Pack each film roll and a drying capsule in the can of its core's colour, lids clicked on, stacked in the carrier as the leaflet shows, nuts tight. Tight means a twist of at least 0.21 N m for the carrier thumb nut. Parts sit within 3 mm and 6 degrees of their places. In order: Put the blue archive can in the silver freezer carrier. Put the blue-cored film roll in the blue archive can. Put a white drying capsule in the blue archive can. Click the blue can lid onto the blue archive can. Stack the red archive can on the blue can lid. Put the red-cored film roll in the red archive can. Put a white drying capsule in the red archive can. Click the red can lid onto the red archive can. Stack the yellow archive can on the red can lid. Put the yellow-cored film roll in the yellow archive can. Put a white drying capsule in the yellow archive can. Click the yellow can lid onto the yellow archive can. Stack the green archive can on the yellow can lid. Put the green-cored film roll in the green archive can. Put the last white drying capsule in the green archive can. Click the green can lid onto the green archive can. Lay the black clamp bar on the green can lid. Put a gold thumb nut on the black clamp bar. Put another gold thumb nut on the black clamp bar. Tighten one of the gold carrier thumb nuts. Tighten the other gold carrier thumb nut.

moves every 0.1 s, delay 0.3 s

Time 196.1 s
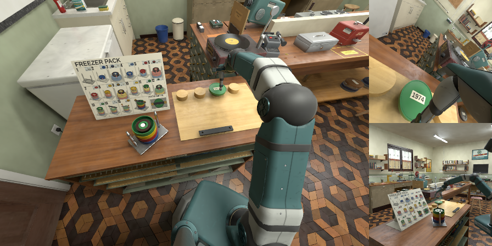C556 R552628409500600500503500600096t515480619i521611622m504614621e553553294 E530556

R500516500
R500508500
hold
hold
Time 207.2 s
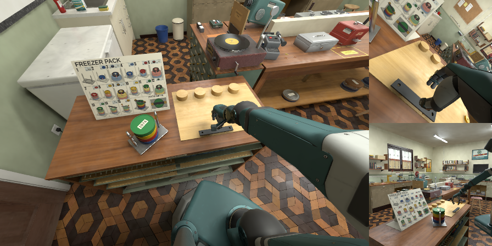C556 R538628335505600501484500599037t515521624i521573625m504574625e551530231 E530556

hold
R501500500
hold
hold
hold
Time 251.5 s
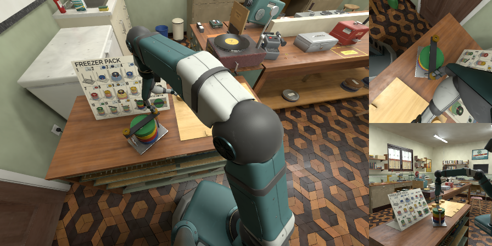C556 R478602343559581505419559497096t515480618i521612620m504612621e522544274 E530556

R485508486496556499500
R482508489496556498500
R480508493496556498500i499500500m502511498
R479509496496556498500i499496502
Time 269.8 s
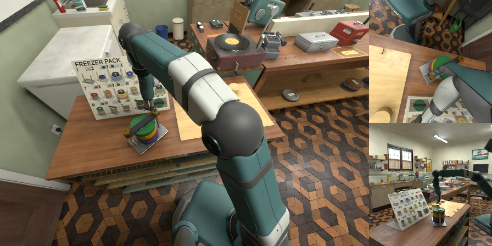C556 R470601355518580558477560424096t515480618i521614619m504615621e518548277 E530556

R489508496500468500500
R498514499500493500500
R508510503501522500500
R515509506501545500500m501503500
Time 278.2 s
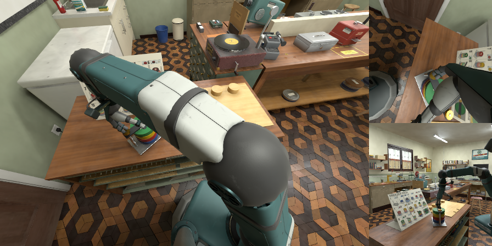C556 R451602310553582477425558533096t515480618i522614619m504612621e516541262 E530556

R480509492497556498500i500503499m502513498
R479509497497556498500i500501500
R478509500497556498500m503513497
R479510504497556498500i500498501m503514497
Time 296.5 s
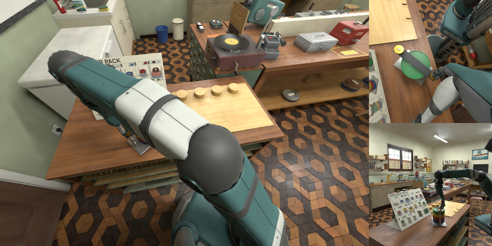C556 R433603326464580548548559436096t515480619i521609622m503609622e507548266 E530556

R520509499501556501500i501508496m502510498
R519510494501556501500i501508496m503510498
R517510490501556501500i502508496m503510498
R514510486500557500500i501508497
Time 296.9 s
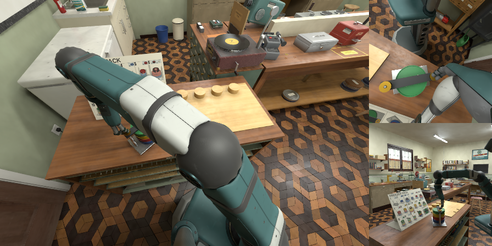C556 R442603327512580559486560421096t515480619i520610621m503610621e508548267 E530556

R511510483499556499500i501508497m503510499
R506510481499555499500i501509497m503511499
R502510480498556499500i500509496
R497510480498557498500
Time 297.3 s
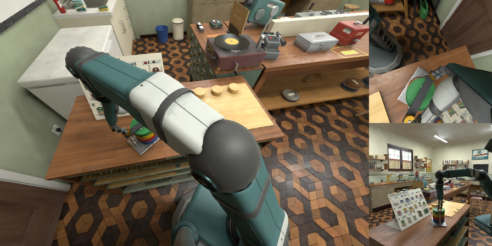C556 R451603322551580531430560460096t515480619i521612620m504612620e512545265 E530556

R493510480497556498500m502512497
R489510482497556498500
R485509485497556497500m502513497
R482509489496556497500
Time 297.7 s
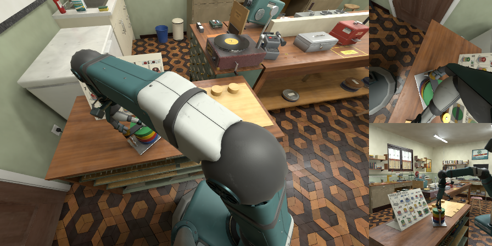C556 R451603312555582483422558526096t515480619i522613620m505612621e516541262 E530556

R480510492497556497500m503514497
R479510496497556498500
R478510500497556498500i500503498
R479510505497556498500i500502499m503515497
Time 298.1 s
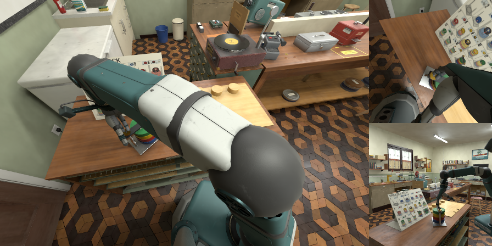C556 R444603304522582446467558574096t515480619i521616619m504612621e517540260 E530556

R480511509498556498500i500500499
R483511513498556498500i499500500m503515496
R485511516499556499500i499499500
R489511518500556500500i499499501m502516496
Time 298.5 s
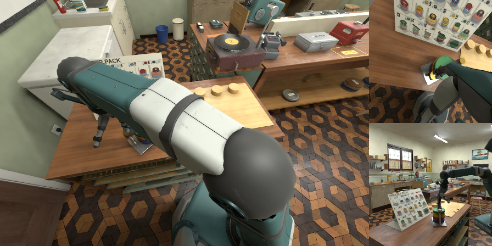C556 R434603304473580446533560573096t515479619i522618618m504613621e515541260 E530556

R493511520500556500500i498498501
R498511521500556500500i498498501
R501511520501553501500m501517496
R501510513501534502500i499499501m501517495
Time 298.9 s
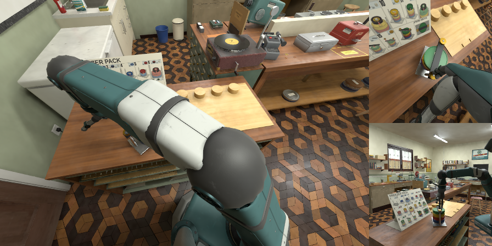C556 R428603312443580482577560523096t515480619i522617618m505613621e511544262 E530556

Rm500518495
R498510503m500519494
hold
R498509503i500499500
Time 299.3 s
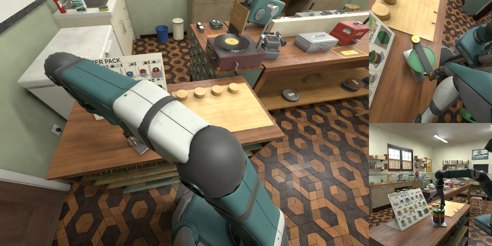C556 R428603320446581523575558468096t515480619i521615619m505612621e507547265 E530556

R498501503m500520494
R498494501501497502500i500498500
R498493492501477502500i501500500m500517494
R497496484501456502500
R499498480501447502500m499491503
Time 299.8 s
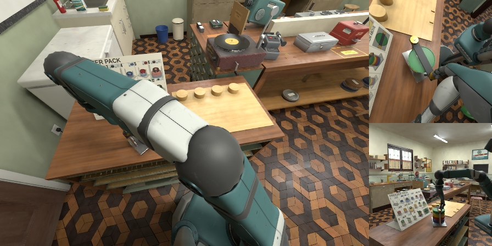C556 R428602321446581523574558467096t515480619i520614620m504615621e507548265 E530556

R502499480500445501500m500485505
R508500481500445500500m500485505
R511501483500445500500
R514500486500445500500t502500500
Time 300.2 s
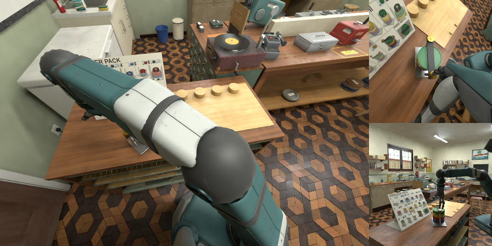C556 R427600314441580492579560511096t515479619i521614620m504630616e510545262 E530556

R517500489500445500500
R519500493500445500500t500500499
R520500497500444500500t499500500
R520500502500445500500
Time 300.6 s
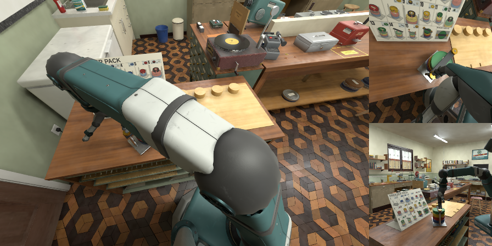C556 R432600305467580450544560566096t515480619i521614620m504615621e514542260 E530556

R520500505500445500500
R518500509500445500500
R516500512500444500500
R513501516500445500500
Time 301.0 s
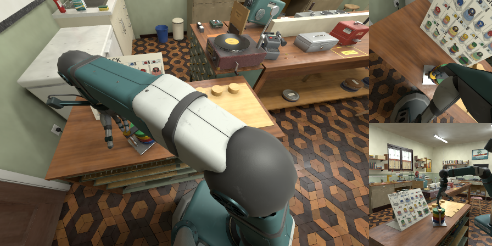C556 R443600303515580442480560577096t515480619i521614620m504615621e517540260 E530556

R509500518500445500500
R505500519500445499500
R501500520500444500500
R497501520500445500500
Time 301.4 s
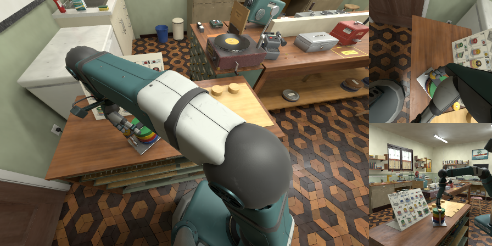C556 R451600309553580473428560536096t515480619i521614620m504615621e517541262 E530556

R493501519500445500500
R489500516500445500500
R486500514500444500500
R483500510500445500500
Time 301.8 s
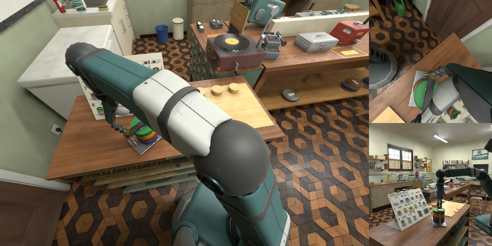C556 R452600320556580522426560471096t515480619i521614620m504615621e513544265 E530556

R481500507500445500500
R480500502500445500500
R480500498500445500500
R481500494500445500500
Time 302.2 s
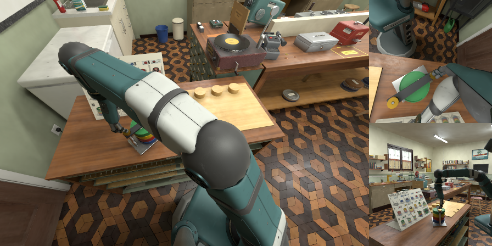C556 R445601327520580557473560425096t515480619i521614620m504615621e509547267 E530556

R483502492500448500500
R490509494500468500500
R499515498500493500500
R507511504500522501500
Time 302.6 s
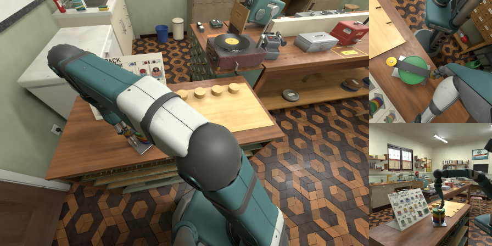C556 R434601327471580553539560430096t515480619i521614620m504615621e507548266 E530556

R513510510501545501500
R517509510501554501500i500504498m500506499
R519509507501556501500i500505498m500507499
R519509503501557501500i500507498m501508499
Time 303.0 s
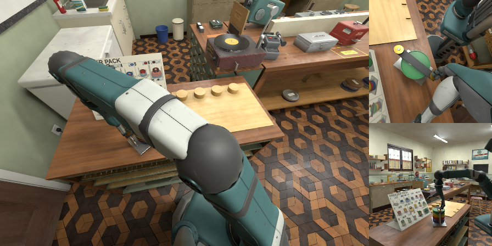C556 R433603326465580548548559436096t515480619i522610621m504610622e507548266 E530556

R520509499501557501500i501507497m501509498
R519509494501556501500i501508497m502510499
R517510490501556501500i501508496m502509498
R514510486500556500500m502510499
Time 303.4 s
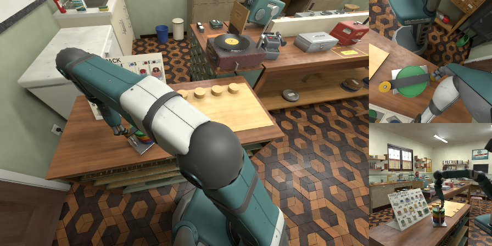C556 R442603327512580559486560421096t515480619i521610621m503610621e508548267 E530556

R511510484499556499500i501508496
R506510482499556499500m502510499
R503510480498557499500i500508497
R498510480498556498500
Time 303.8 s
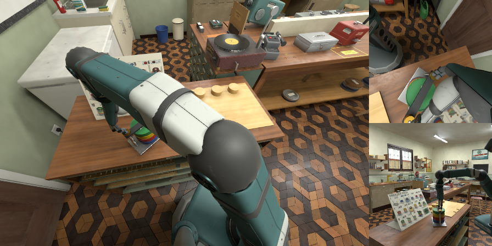C556 R451603321551580531431560460096t515480619i521612620m503612620e512545265 E530556

R493509481497557498500m501511498
R489510483497556498500i500507496
R486509485497556498500m501512498
R482509489496557497500
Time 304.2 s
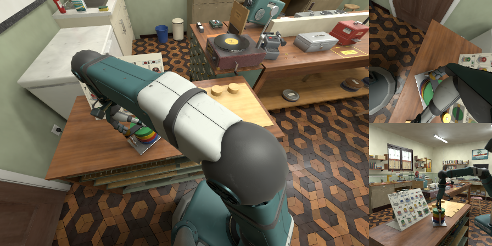C556 R452603311555582483422558525096t515480619i522614620m504613621e516541262 E530556

R480509492496556497500
R480510496497556497500i499500500m502513498
R480510499497556497500i499495503m503513498
R480511503497556498500i500494503
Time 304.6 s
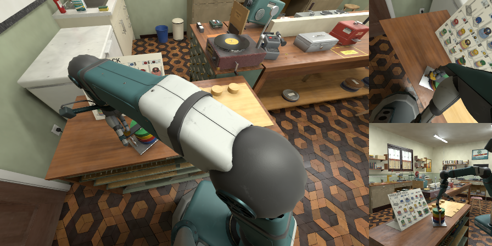C556 R444603304522582447466558574096t515480619i522619617m504613621e517540260 E530556

R480512507498556498500
R482513510498557498500m501508499
R484514513498557498500m499506500
R488514515499557499500m498504501
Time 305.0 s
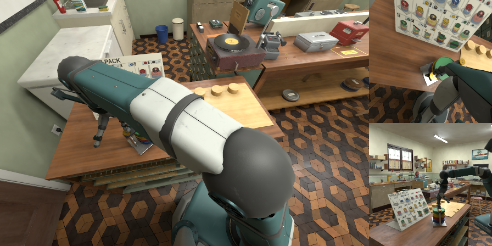C556 R434602305474580446532560574096t516480619i521616619m505617619e515541260 E530556

R491514517500557500500m495502502
R495513518501557501500m493501503
R497513517502554502500i499500500m491500503
R497513511502535502500m489499504
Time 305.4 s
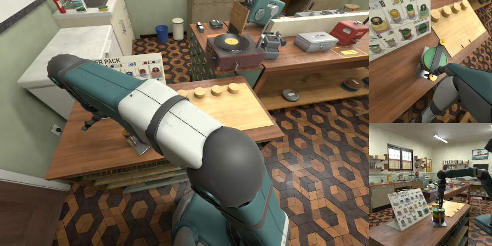C556 R428602312443580481577560523096t515480619i522614619m511620618e510544262 E530556

Rm488499504
Rm488498503
R492512500503503504500m487498503
Rm486497503
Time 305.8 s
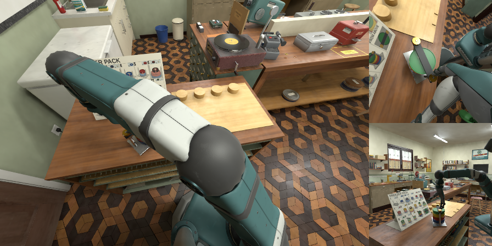C556 R429603321447582521576557469096t515480619i522613620m512618619e507548265 E530556

R492510500t500505503i499496503m490491506
R492503500t500513505i499490505m494485505
R492495500503501505500t500513505i500487505m497486504
R494487497504492506500t500513503i500487503m500486501
